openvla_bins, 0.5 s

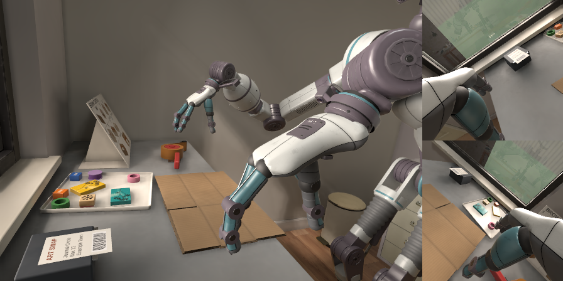R -56 -51 1007, -8 97 25, -82 8 -56, 113, tips 55 6 155, 31 138 150, 6 140 154. L 92 121 363, -7 97 25, 94 -1 33, 119, tips 21 13 152, 30 -130 154, 6 -130 154. Base. Camera 1177, 7 -97 -25

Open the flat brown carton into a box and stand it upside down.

128 128 128 128 128 128 80 125 193 89 130 143 117 128 155 111 128 128 128 128 128 128 255 128 128 128 128 128 128 128 128 128 128 128 128
